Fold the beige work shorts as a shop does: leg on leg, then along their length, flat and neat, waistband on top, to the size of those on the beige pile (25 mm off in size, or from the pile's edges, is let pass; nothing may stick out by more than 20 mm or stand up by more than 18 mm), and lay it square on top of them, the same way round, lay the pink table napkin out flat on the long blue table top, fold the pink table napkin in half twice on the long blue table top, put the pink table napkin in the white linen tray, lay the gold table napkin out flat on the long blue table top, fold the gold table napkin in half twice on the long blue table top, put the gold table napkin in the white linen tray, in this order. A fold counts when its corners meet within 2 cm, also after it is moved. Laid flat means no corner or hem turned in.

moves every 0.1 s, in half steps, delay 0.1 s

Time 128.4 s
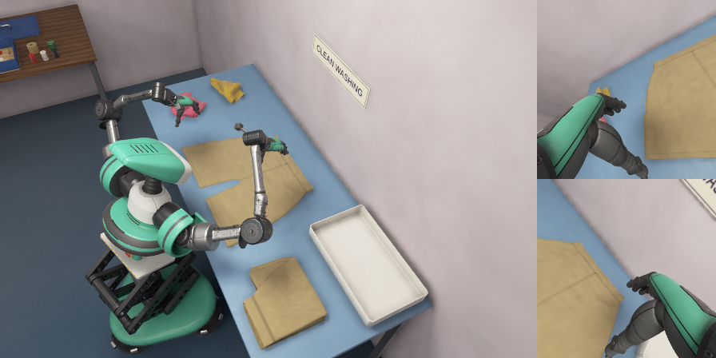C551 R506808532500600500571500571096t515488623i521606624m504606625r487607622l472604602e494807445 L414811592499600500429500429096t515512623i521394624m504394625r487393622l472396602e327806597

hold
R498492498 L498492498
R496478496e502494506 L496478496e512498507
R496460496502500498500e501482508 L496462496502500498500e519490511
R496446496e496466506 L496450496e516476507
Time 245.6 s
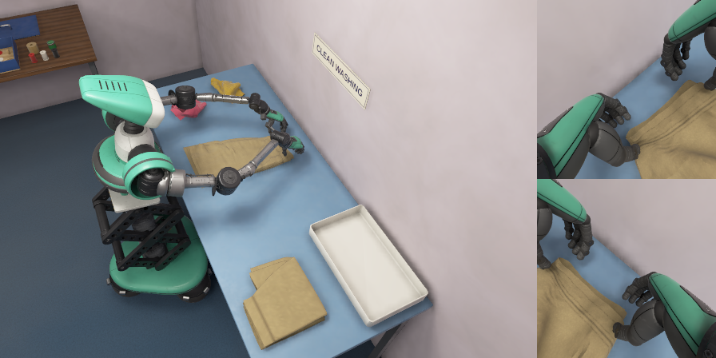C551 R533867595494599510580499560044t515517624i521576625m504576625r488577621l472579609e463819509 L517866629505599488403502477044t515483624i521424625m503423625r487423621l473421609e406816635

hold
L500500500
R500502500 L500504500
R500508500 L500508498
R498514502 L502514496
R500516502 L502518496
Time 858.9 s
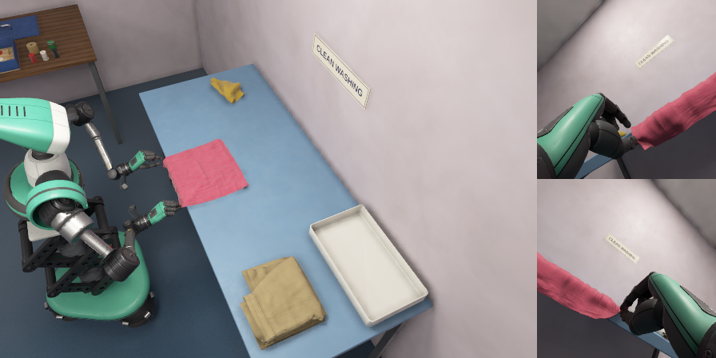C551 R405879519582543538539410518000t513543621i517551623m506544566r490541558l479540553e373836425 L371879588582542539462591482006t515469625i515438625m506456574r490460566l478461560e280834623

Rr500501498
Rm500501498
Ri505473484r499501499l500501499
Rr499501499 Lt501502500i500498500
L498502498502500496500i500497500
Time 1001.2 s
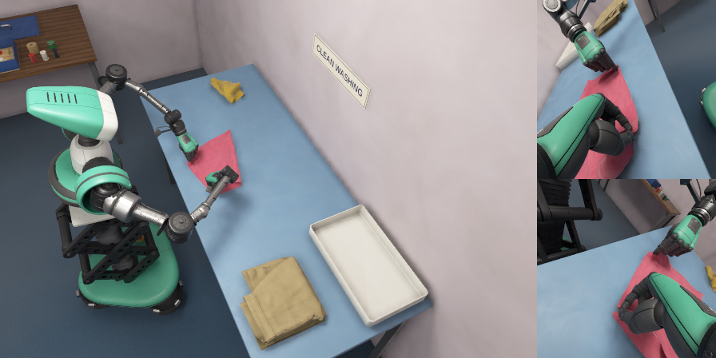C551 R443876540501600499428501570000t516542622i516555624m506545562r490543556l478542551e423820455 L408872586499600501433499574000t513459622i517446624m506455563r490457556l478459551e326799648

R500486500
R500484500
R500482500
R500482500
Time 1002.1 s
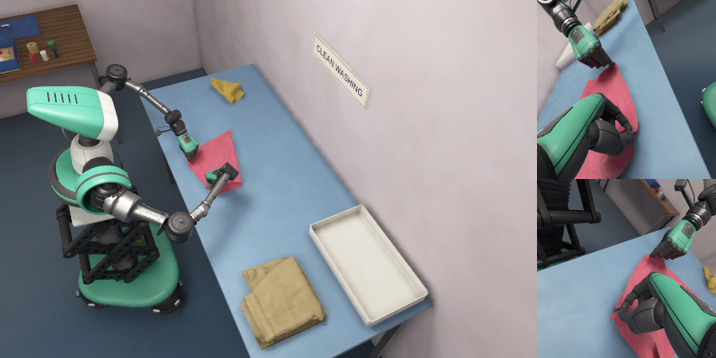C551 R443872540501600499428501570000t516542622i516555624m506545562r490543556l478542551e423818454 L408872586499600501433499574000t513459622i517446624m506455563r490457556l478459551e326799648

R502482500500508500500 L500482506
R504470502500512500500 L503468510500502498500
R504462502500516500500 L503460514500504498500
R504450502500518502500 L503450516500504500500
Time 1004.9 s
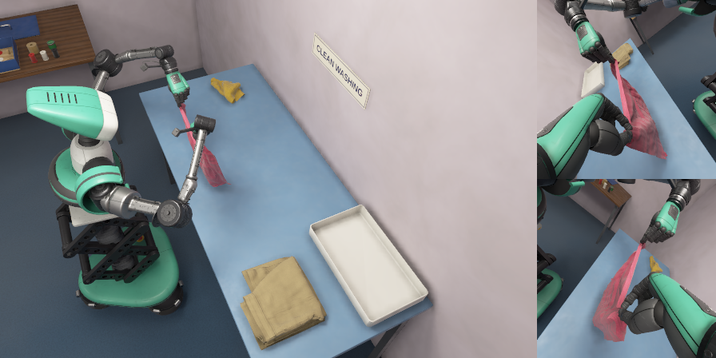C551 R434793537500600500464500593000t516542622i516555624m506545562r490543556l478542551e424790449 L405793596500600500449500586000t512457622i517446624m506455563r490457556l478459551e323777645

R479458491498502500500 L482456493
R484468493 L486468495500502500500
R488478495500502500500 L490478497
R494488496 L494488498
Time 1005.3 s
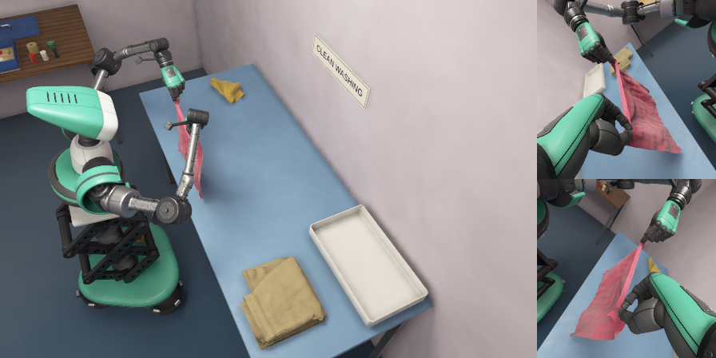C551 R430785535500600499465501594000t516542622i516555624m506545562r490543556l478542551e424787450 L402785595501600500450500586000t512457622i517446624m506455563r490457556l478459551e323775644

hold
Li506528485
hold
Ri506471484
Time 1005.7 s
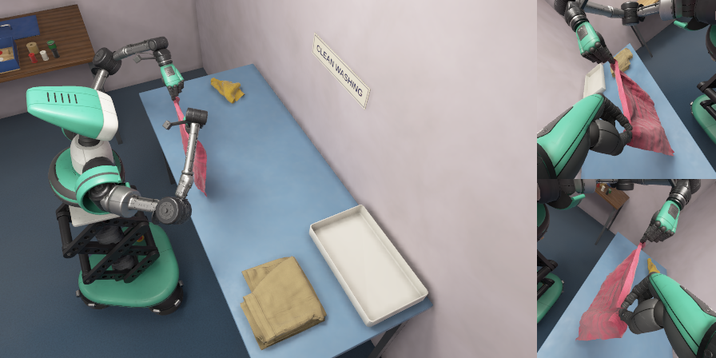C551 R430784535500600500466500594000t515543622i516555624m506545562r490543556l478542551e423786450 L402784594500600500450500586000t511457622i517447624m506455563r490457556l478459551e323774644

R500498500 L500500500t508472486i506528484
Le498494498
Rt504528485
hold
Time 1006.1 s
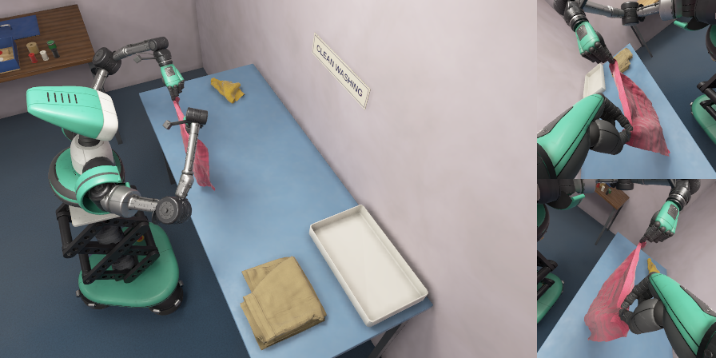C551 R430784535500600500466500594000t515543622i516555624m506545562r490543556l478542551e423786450 L402784594500600500450500587000t510455621i517448624m506455563r490457556l478459551e323774644

hold
R500500500
hold
hold
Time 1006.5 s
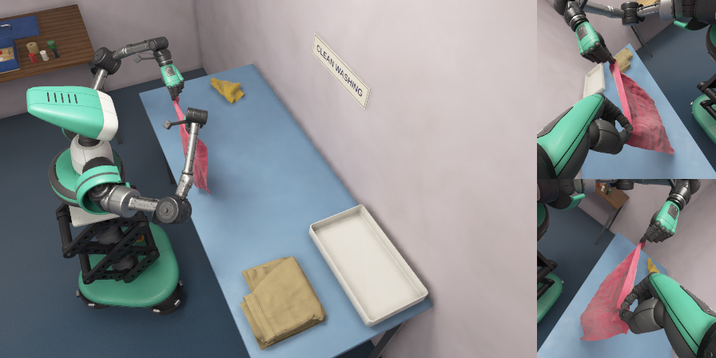C551 R430784535500600500466500594000t515543622i516555624m506545562r490543556l478542551e423786450 L402784594500600500450500587000t510455621i517448624m506455563r490457556l478459551e323774644

hold
hold
hold
hold
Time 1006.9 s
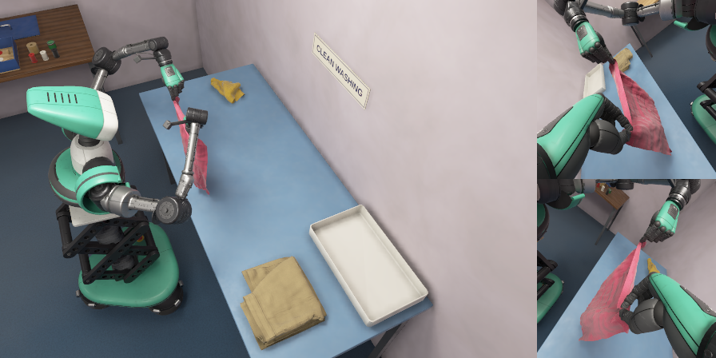C551 R430784535500600500466500594000t515543622i516555624m506545562r490543556l478542551e423786450 L402784594500600500450500586000t510455621i517448624m506455563r490457556l478459551e323774644

hold
hold
hold
hold
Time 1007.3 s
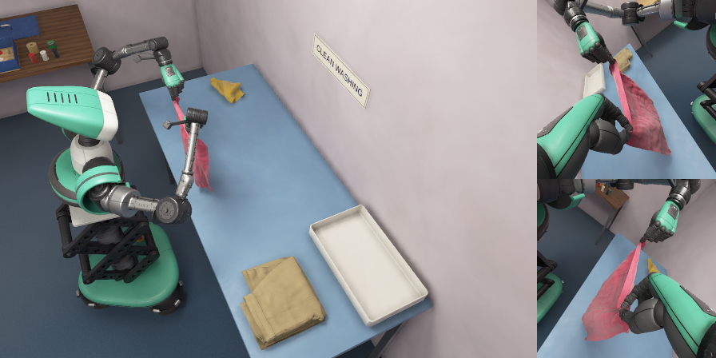C551 R430784535500600500466500594000t515543622i516555624m506545562r490543556l478542551e423786450 L402784594500600500450500586000t510455621i517448624m506455563r490457556l478459551e323774644

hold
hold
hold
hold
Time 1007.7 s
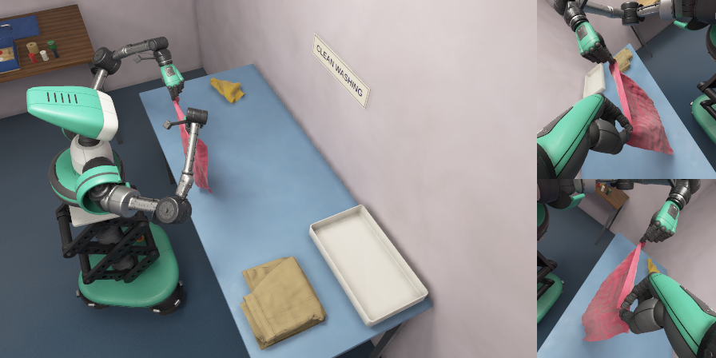C551 R430784535500600500466500594000t515543622i516555624m506545562r490543556l478542551e423786450 L402784594500600500450500586000t510455621i517448624m506455563r490457556l478459551e323774644

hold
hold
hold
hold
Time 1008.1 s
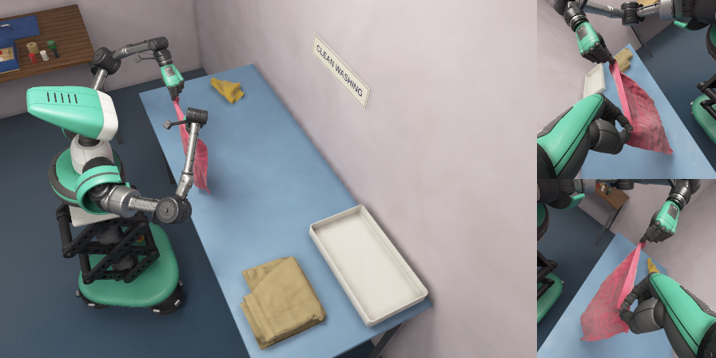C551 R430784535500600500466500594000t515543622i516555624m506545562r490543556l478542551e423786450 L402784594500600500450500586000t510455621i517448624m506455563r490457556l478459551e323774644

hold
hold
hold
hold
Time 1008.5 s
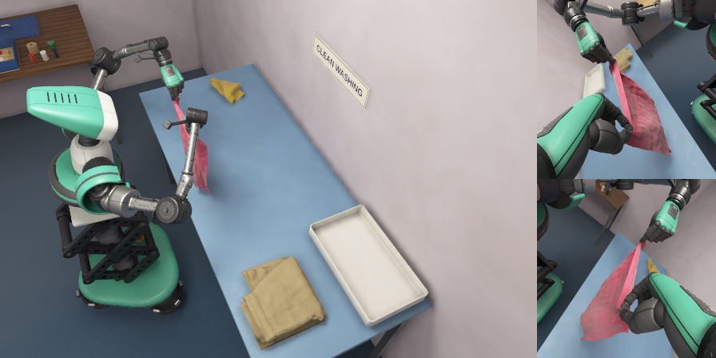C551 R430784535500600500466500594000t515543622i516555624m506545562r490543556l478542551e423786450 L402784594500600500450500586000t510455621i517448624m506455563r490457556l478459551e323774644

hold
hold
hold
R500506502 L502506500
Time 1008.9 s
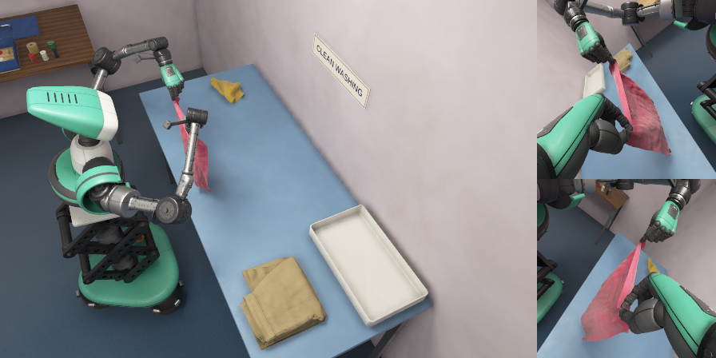C551 R430784535500600500466500594000t515543622i516555624m506545562r490543556l478542551e423786450 L402784594500600500450500586000t510455621i517448624m506455563r490457556l478459551e323774644

R502514506 L506514500
R505524508e500506496 L512524501500502502500
R509530509e500506496 L516530503
R517534509e502512500 L522534507500500500500
